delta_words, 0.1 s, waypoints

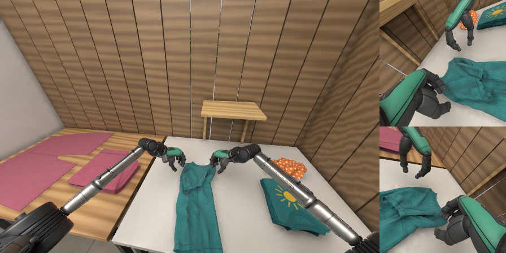R 128 502 441, -13 99 1, -50 -8 86, 27, tips 15 26 125, 21 68 126, 4 68 125, -13 68 122, -28 70 109. L -61 504 455, 12 99 -3, -75 7 -65, 27, tips 15 -26 125, 21 -68 126, 4 -68 126, -13 -69 122, -28 -71 109. Base. Camera 1392, 0 50 86, 100 1 0

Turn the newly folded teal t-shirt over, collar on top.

R right 2 down 6 away 17 tipnear 1 cw 7 tipleft 1 open 1t500500500i500500500m500501500r500499500l500500500 L right 14 down 4 away 22 tipnear 1 ccw 7 close 1t500499500i500501500m500500500r500500500l500500500
